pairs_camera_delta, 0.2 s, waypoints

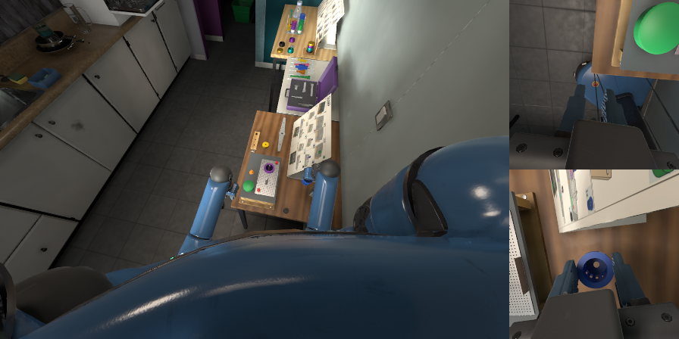R 262 39 843, -2 18 98, 99 16 -1, 46. L -119 122 815, 0 46 89, 95 27 -14, 24. Base. Camera 905, 0 -47 -89

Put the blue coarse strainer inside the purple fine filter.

R: position x=-33 y=-13 z=-4 rotation rx=+0.2 ry=+1.1 rz=+1.1 grip=-10 | base forward=+0 left=+0 turn_left=+0.0
